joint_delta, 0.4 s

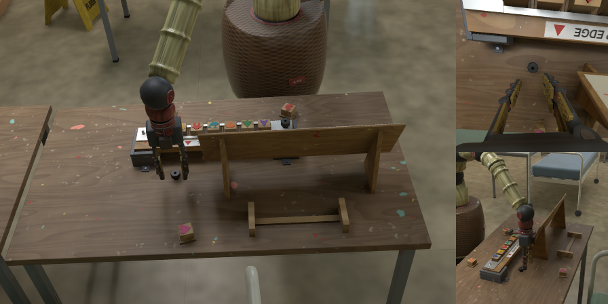R joints 48 40 30 60 0 50 -35, 513 -533 61, 0 0 -100, 23 97 0, 51. Torso joints 255. Base. Camera 1591 -682 1160, -69 20 -70, 34 94 -7

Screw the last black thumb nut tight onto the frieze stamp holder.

R512485529534502458487485 B500500500
